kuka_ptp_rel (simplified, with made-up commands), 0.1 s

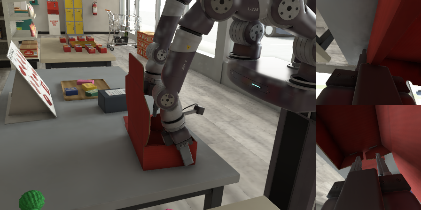R joints -10 35 29 95 -5 13 -71, 457 -124 83, 13 0 -99, 99 -7 13, 45. L joints -9 55 20 87 6 39 5, 381 122 23, -36 -1 -93, 3 -100 0, 14. Torso joints 755. Base. Camera 659 834 472, -23 -91 -34, -97 23 4

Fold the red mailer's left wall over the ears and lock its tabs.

R: PTP_REL {A1 -0.07, A2 -1.37, A3 -0.22, A4 0.80, A5 -0.34, A6 0.59, A7 0.37}
R: GRIP(4.9)
L: PTP_REL {A1 -0.01, A2 -0.11, A3 -0.02, A4 0.08, A5 -0.05, A6 0.04, A7 0.04}
L: GRIP(24.1)
